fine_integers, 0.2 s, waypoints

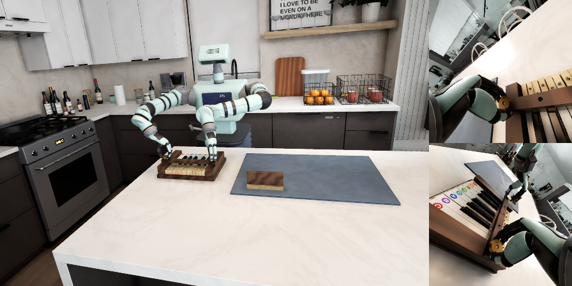R 617 -115 997, 0 -1 -100, 20 98 -1, 20, tips 11 22 104, 20 54 105, 6 54 105. L 612 112 997, 0 0 -100, -84 -54 0, 21, tips 13 -22 104, 19 -56 105, 5 -54 105. Base. Camera 1672 481 1450, -90 -30 -33, -29 95 -8
61731,-11528,99700,-3230,-31223,139,1995,1097,2157,10407,1979,5426,10511,571,5398,10491,61175,11242,99740,-27564,14992,-30,2064,1300,-2184,10402,1941,-5585,10502,538,-5431,10547,0,0,0

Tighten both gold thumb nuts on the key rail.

61702,-11508,99752,-8869,-30177,37,522,1350,3271,10136,1881,4820,10339,545,4860,10295,61140,11211,99780,-24040,20292,-101,525,1294,-3232,10203,1940,-5129,10401,538,-4782,10298,-1,-20,-2
